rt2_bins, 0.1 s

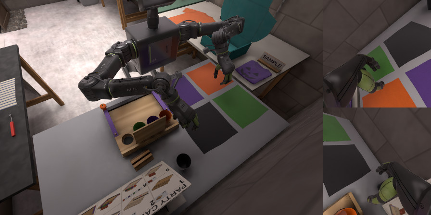R 558 -157 154, 8 0 -100, 90 43 7, 79, tips 14 0 124, 23 94 125, 7 93 126, -10 40 66, -22 39 60. L 433 193 129, 0 0 -100, -100 -1 0, 40, tips 15 -19 125, 24 -74 125, 6 -75 125, -10 -41 66, -22 -39 60. Base. Camera 758 -413 725, -47 31 -83, 53 85 1

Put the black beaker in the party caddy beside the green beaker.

0 141 123 126 126 129 127 46 128 128 128 128 128 128 128 128 128 128 128 128 128 128 128 128 128 128 128 128 128 148 128 128 128 128 128 128 128 128 128 128 128 128 128 128 128 128 128 128
